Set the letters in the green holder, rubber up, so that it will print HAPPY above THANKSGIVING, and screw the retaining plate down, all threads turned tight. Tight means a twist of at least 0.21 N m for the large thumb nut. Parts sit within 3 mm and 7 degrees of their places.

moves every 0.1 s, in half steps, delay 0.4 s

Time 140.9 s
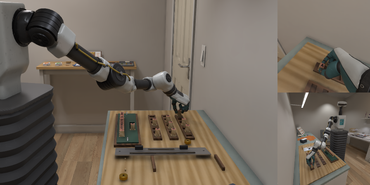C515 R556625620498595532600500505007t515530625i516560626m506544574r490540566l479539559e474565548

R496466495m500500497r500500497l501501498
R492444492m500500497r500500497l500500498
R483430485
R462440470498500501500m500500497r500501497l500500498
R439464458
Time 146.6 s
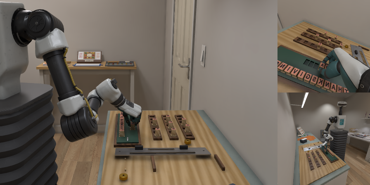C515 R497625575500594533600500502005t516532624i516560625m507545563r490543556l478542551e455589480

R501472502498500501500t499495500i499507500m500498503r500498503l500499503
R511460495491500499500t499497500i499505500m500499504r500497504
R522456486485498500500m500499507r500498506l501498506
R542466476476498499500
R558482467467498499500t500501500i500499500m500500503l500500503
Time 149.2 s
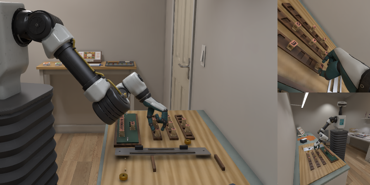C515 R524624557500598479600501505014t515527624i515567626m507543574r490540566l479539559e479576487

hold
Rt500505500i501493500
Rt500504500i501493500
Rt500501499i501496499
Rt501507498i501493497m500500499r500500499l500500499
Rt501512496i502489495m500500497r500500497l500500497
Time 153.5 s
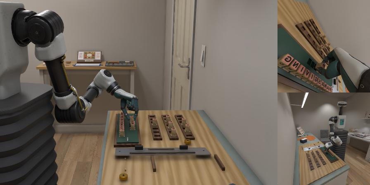C515 R495620582515591460599485504005t515532624i516560625m507545563r490542556l478541551e437594526

R498498496512498508500
R504500490522498517500
R509502485526498520500
R507504486523498519500
R505508491517498515500
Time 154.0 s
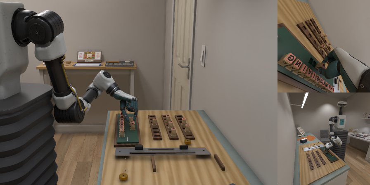C515 R495621583515591461599485504005t515532624i516560625m507545563r490542556l478541551e437594525

R502510495510500509500
hold
R499500498503500501500
hold
hold
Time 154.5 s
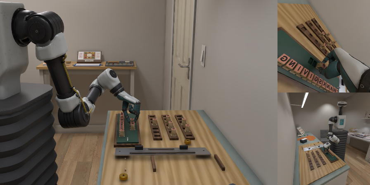C515 R496624581502598478600499504005t515532624i516560625m507545563r490542556l478541551e444595516

R498498501
Rt501506498i501494498
Rt499500500i500499500
Rt500498500i500502500
Rt500496500i499504500
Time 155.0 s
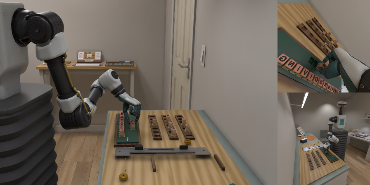C515 R496624581501598480600500504005t515532624i516560625m507545563r490542556l478541551e444595515

R497488499t501496500i500504500
R499476498t500497500i500505500m500500501r500500501l500500501
R514464496t500499500i500503500m500498504r500498503l500500503
R538458493504500498500m500498507r500498506l500499503
R568464487506500500500m500499507r500499504l501498505
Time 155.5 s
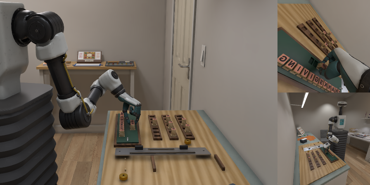C515 R496624581501598480600500504010t515529624i515563625m507545563r490542556l478541551e444595516

R596478480509500501500m500500503r500500503l501499504
R613492475512500502500m499500502r500500502l500499504
R617496475512500502500m499500502r500500502l500500502
R617496475511500500500r500500502l500500502
R616494476511498500500m500500502r500500502
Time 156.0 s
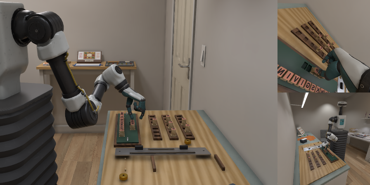C515 R505617579501598483600499504013t515527624i515567626m507543570r490540562l479539556e458591512

R616496476513498499500m500501502r500500502
R616494476513500499500
R607496477511500500500
R589496480509500501500
R564498486506500500500
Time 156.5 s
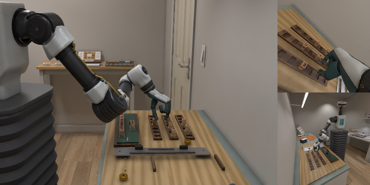C515 R534617573500600492600500505013t515527624i515567626m506543573r490540565l479539559e483574499

R540500492504500498500
R520500496
R506500498502500499500
hold
hold
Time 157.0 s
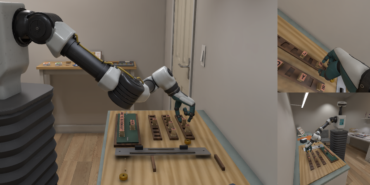C515 R556617569499600499600501505013t515527624i515567626m506543574r490540566l479539560e491565496

hold
hold
hold
R496496502
hold
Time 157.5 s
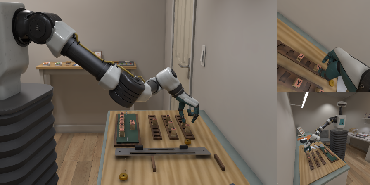C515 R559618568500600500600500505013t515527624i515567626m506543574r490540566l479539560e492564496

R496496502
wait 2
R498516501
R496532502
R496538502
R497526503
R498514501
hold
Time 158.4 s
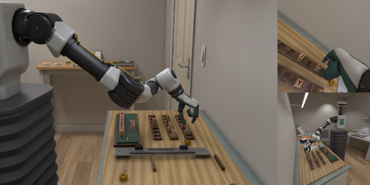C515 R558621568499600500600501505013t515527624i515567626m506543574r490540566l479539560e490567498

hold
Rt500504500i500495500
hold
Ri500494500
Rt499503500i500494500
Rt499503500i500494500
